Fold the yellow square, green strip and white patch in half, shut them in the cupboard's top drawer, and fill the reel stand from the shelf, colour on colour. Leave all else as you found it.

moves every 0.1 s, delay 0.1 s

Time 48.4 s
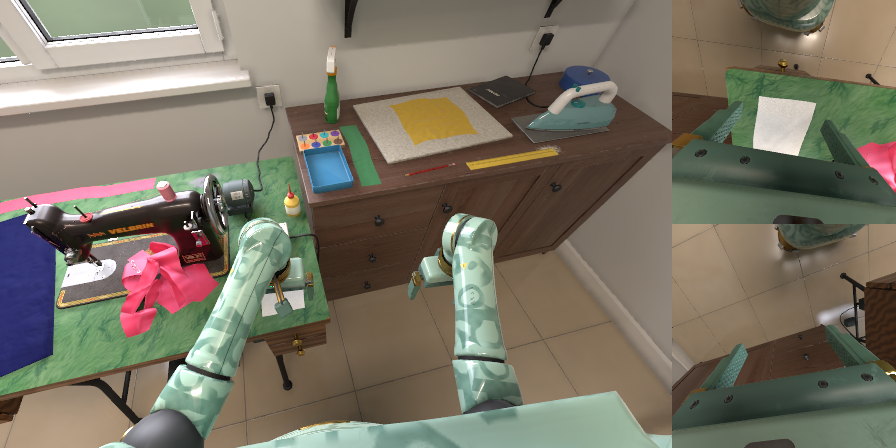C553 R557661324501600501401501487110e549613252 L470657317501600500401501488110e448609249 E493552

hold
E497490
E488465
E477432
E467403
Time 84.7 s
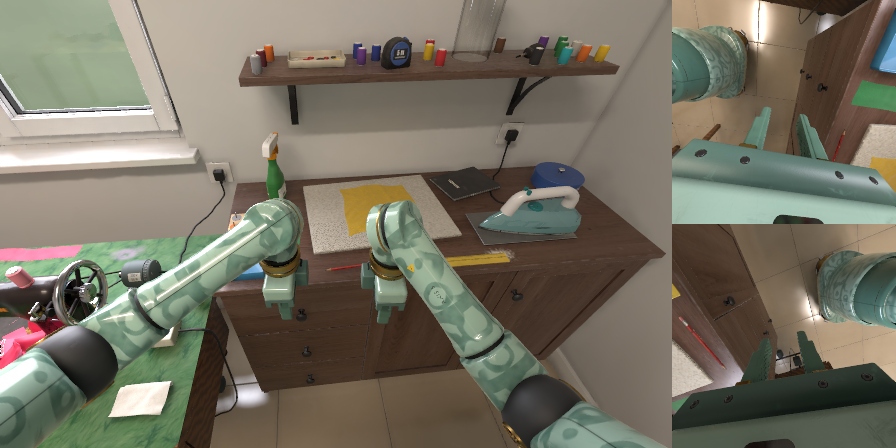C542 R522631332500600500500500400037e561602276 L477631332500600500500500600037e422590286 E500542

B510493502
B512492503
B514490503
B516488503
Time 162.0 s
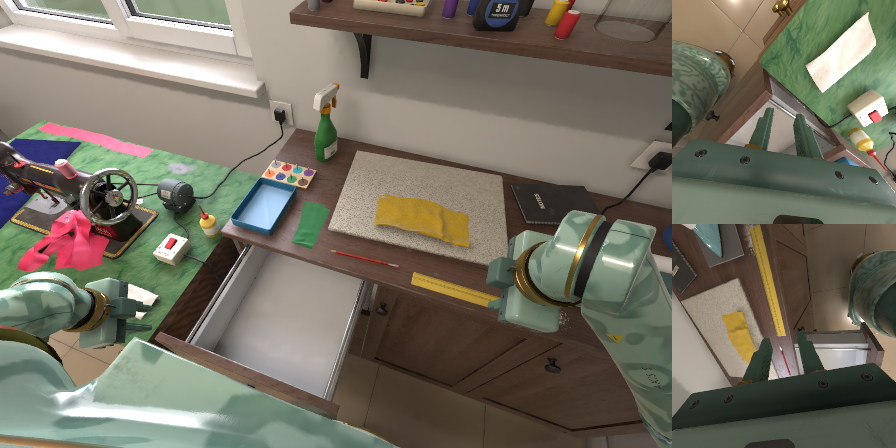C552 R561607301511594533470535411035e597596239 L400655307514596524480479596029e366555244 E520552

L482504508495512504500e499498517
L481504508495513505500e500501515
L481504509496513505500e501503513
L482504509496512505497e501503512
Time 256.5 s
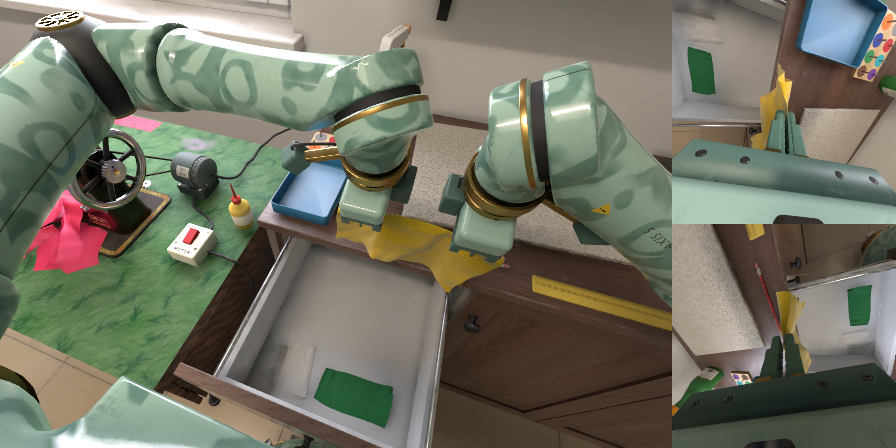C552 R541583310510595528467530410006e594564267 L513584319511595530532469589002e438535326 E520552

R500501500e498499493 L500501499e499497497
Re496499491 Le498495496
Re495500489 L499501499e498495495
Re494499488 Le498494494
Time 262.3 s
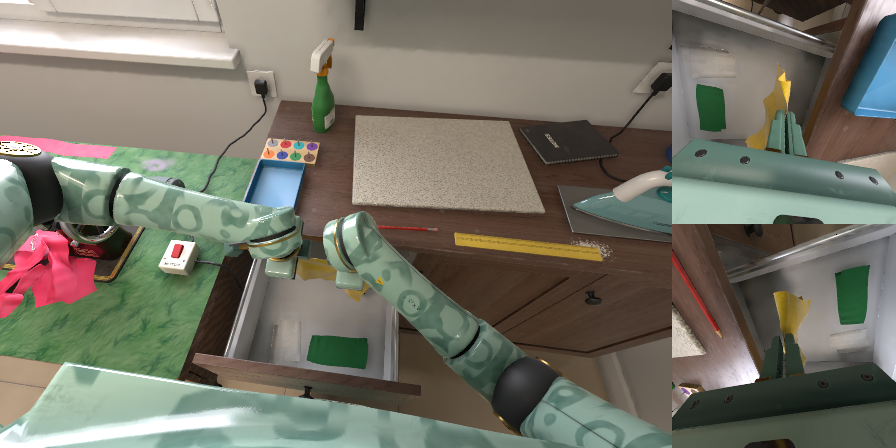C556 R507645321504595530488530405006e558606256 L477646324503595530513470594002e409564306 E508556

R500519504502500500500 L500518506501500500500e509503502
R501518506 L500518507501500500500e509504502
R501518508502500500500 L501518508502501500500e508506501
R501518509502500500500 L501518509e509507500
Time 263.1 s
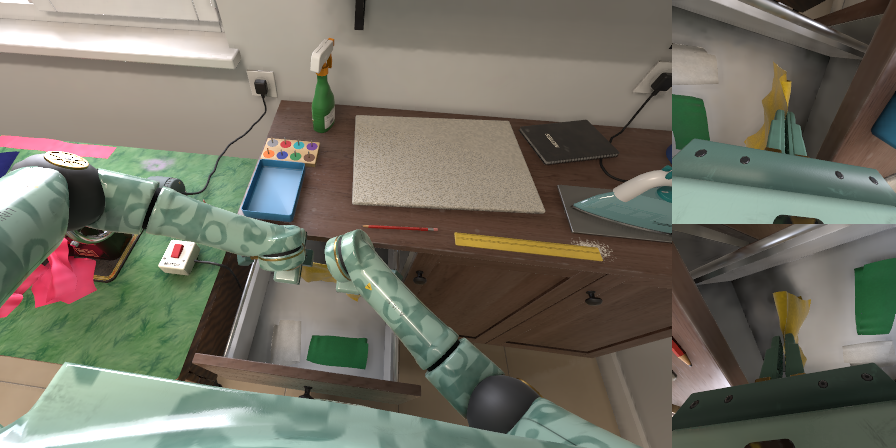C556 R508662327505594533488534407006e550607251 L478663330504594534513466593002e417569306 E508556

R501509505502500500500 L501509505501500500500
R501505503 L500505503501500500500
L500502501
hold
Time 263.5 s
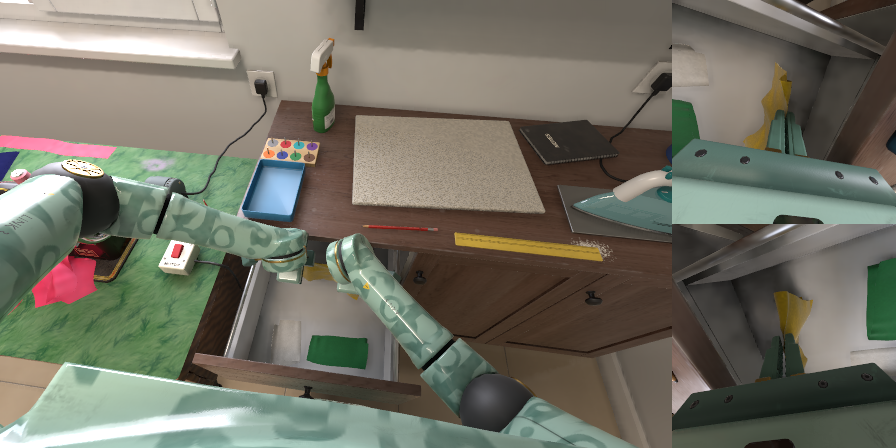C556 R508667329505593535488536407006e548607251 L478668332504593535513464593002e419571306 E508556

hold
hold
hold
hold
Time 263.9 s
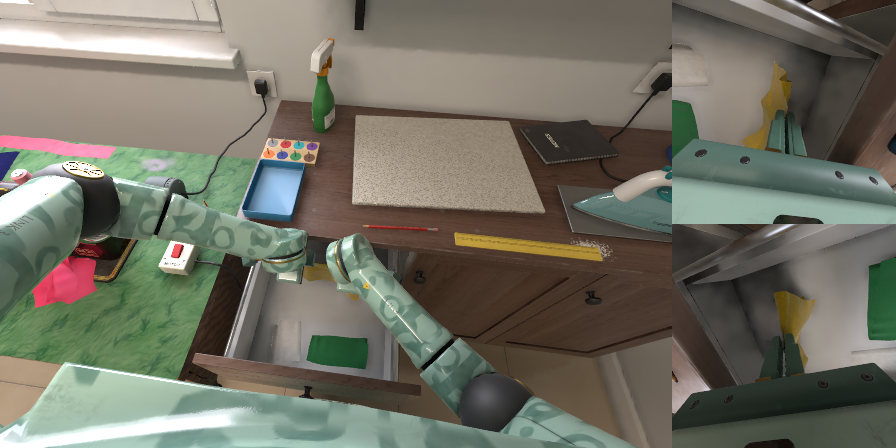C556 R508667329505593536488536407006e548607251 L479668333504593535513464592002e419571306 E508556

hold
R500500500 L500500500
R500502500 L500502500
R500503501 L500503500
R500504501 L500504501
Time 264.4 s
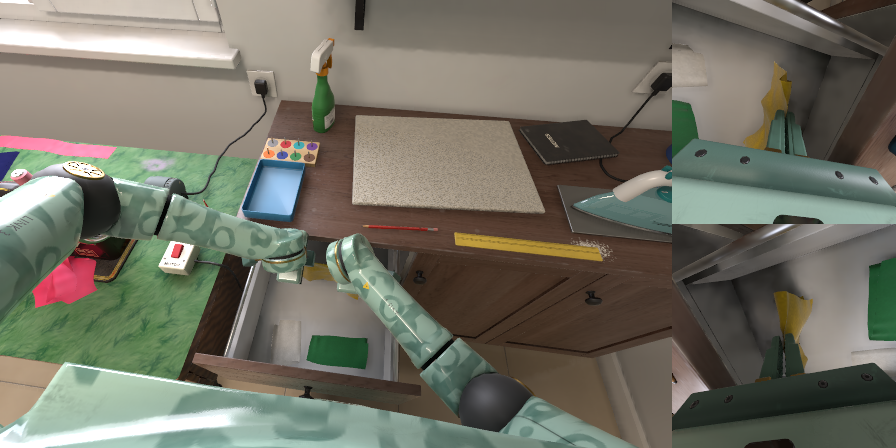C556 R508667330505593536488536407006e548607251 L478668333504593535513464592002e420572305 E508556

R500504501 L500505501
R501505500500501500500 L500505501
R501505500 L500505500
R500505500 L500505500
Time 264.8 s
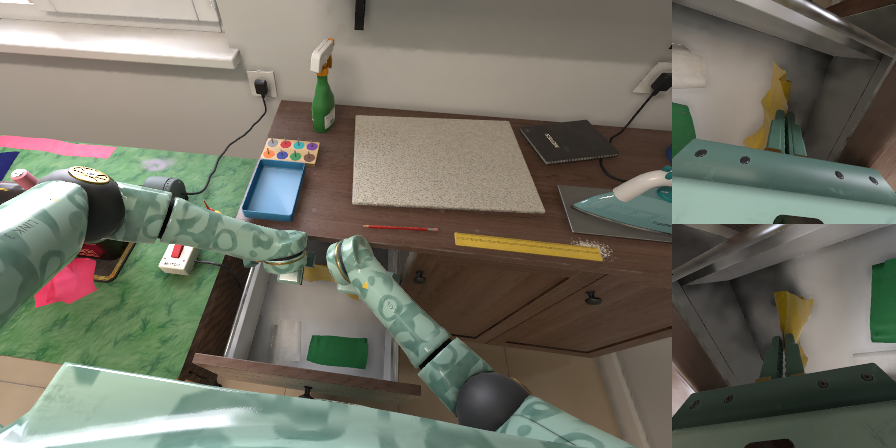C556 R508669330505593535487536407006e547607252 L478671333504593535513464592002e420573305 E508556

R500505499 L500505500
R500505498 L500504499
R500505497499500500500 L500504497
R500504497 L499504496499500500500
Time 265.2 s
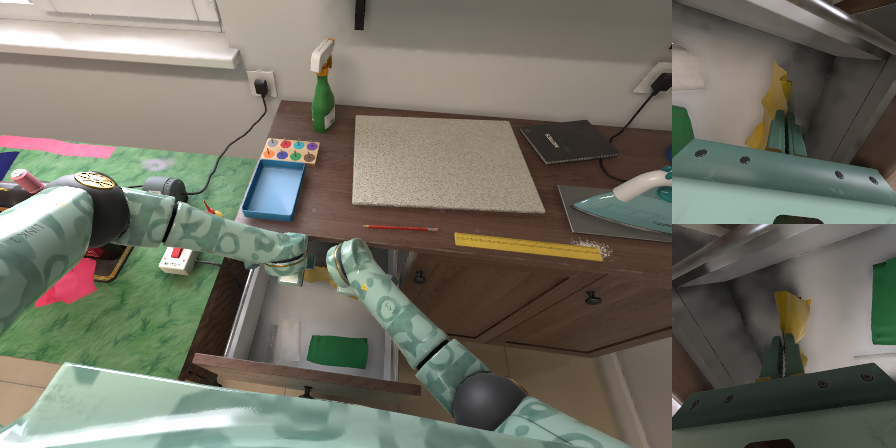C556 R508672330505593535487536408006e546606251 L479673333505593535513464592002e421575304 E508556

R500504497 L499504496
R500504495499500500500e503500500 L499504496
R500503495e504500501 L499504496499500500500
R500503495499500500500e503501500 L499503495
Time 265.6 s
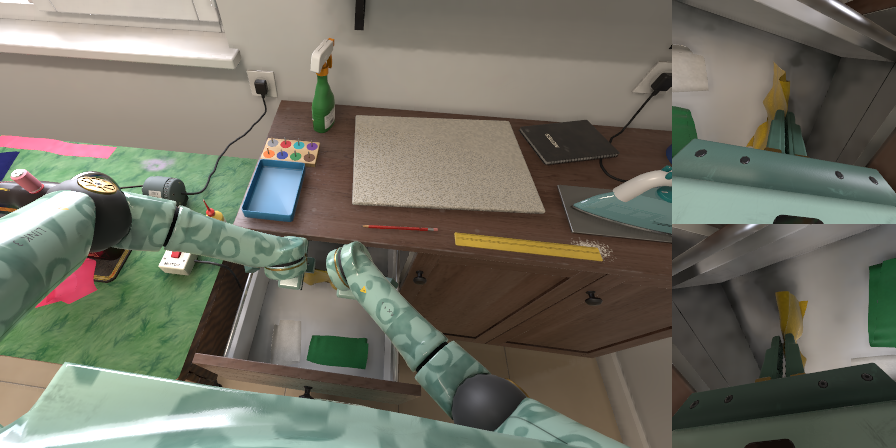C556 R508674328505594534487534407006e546607251 L478675331505594534513465593002e421576303 E508556

R499503495e502501499 L499503495499500500500
R499503495499500500500 L499503495
R500503495 L499503495499500500500
R500503495499500500500 L499504495
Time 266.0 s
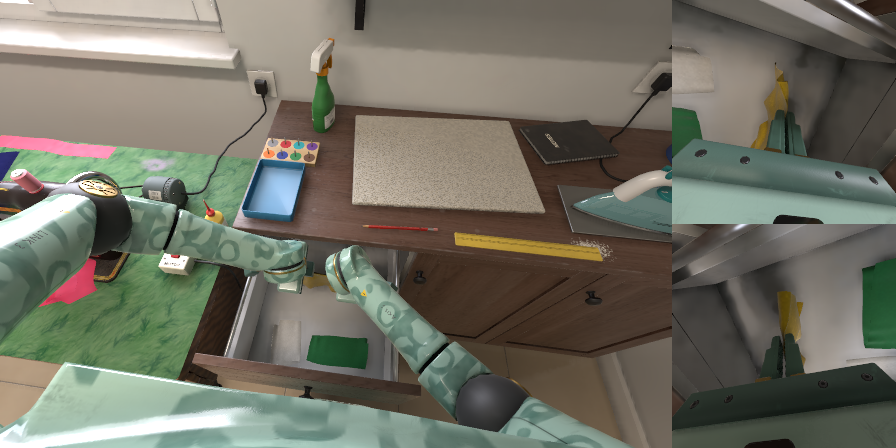C556 R508675326505594533487533407006e547607251 L478676330505594533513467593002e421577303 E508556

R500503495499500500500 L499504496499500500500
R499504495498500500500 L500503495
R499504495 L500503495499500501500
R500503495499500500500 L499503495
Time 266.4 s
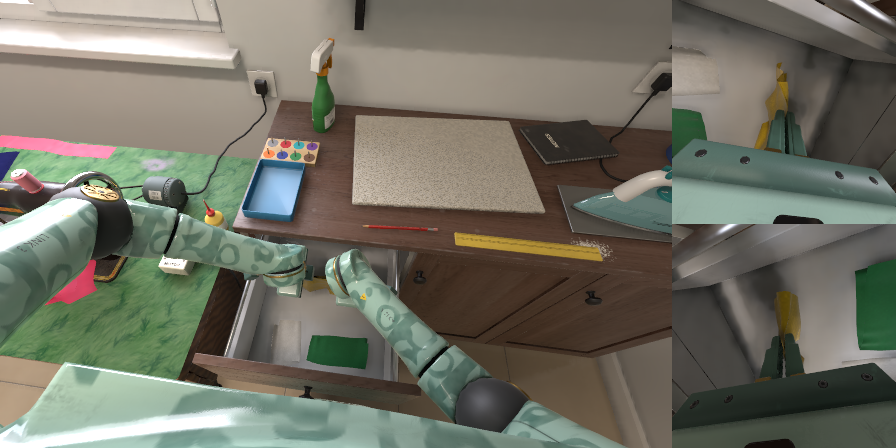C556 R508677324505595531487531406006e547607250 L478678327505595532513468594002e421578302 E508556

R500503495499500501500 L499503495499500500500
R500504495 L499504495498500500500
R500504495499500500500 L499504496
R500503496 L499503496
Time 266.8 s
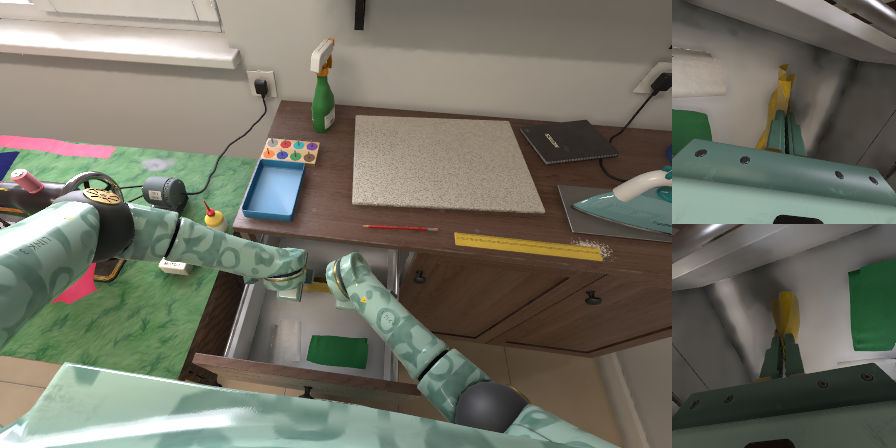C556 R507679322504595530487530406006e547608249 L477680326504595530513470594002e421579301 E508556

R499503496499500500500 L499503495499500500500
R499504495499500500500 L499504495
R500503495499500500500e503500502 L499504496499500500500
R500503495499500500500e504500503 L500503496499500501500e499505496
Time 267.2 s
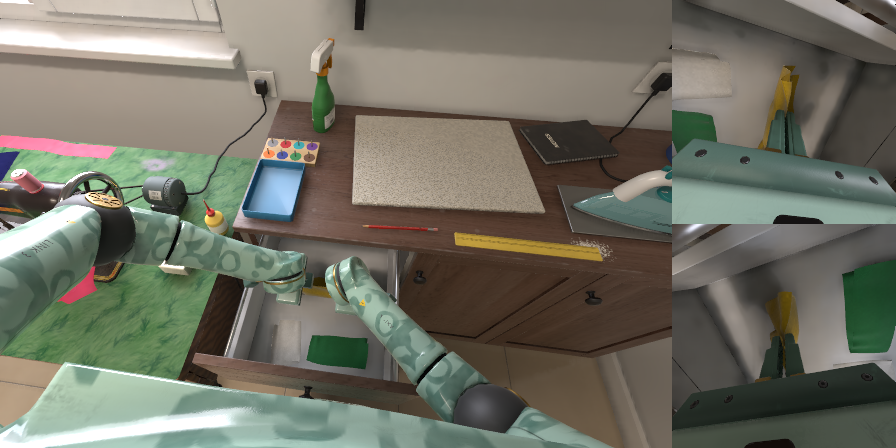C556 R507680320504596528487528405006e546608248 L477682324504596528513472595002e421580301 E508556

R500503496498500500500e502500501 L500503495499500501500
R500504495 L498504495499499500500
R499503495499500500500 L499504496499500500500
R499503495 L499503495499500500500
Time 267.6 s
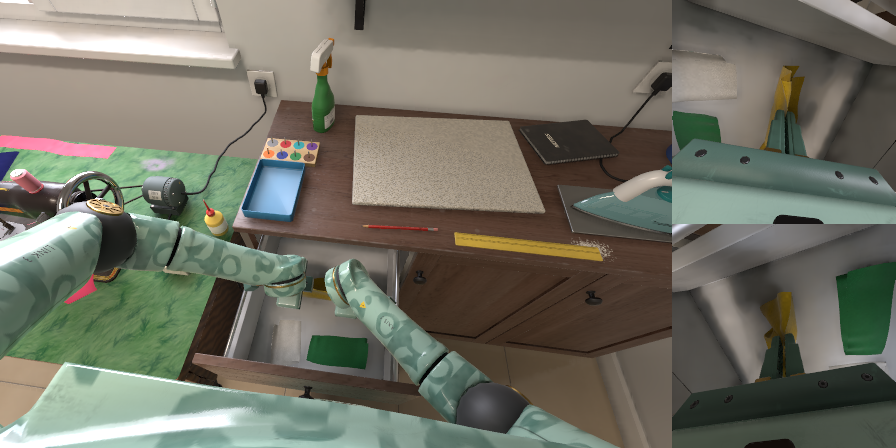C556 R507682318504596526487526404006e547608249 L477683322504596527513473595002e421582299 E508556

R500504496499500500500 L499503495499500500500e498504495
R500504495 L499504495499500500500
R499503495499500500500e503500501 L499504495
R500503495499500500500e504501502 L499503496499500500500
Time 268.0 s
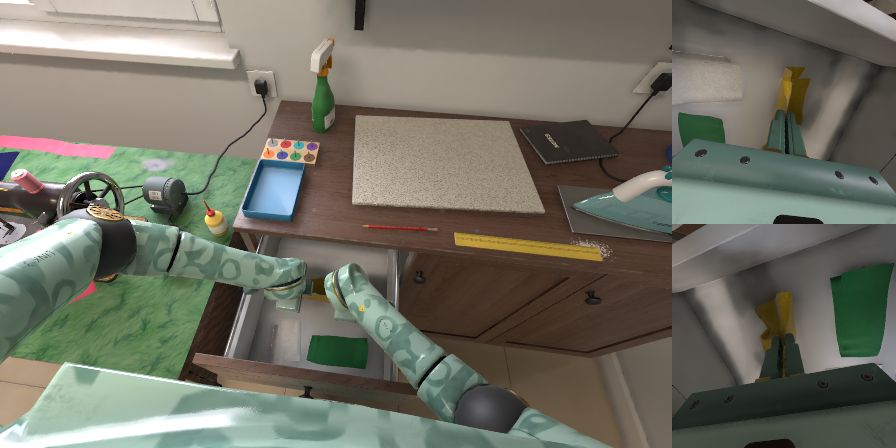C556 R507684317504597525487525404006e546608248 L477685320504597525513475596002e421584298 E508556

R500504496e502500501 L499504496
R500504496499500501500 L499504496499500501500
R500503496498500500500 L499503495499500501500
R500504495 L500503495
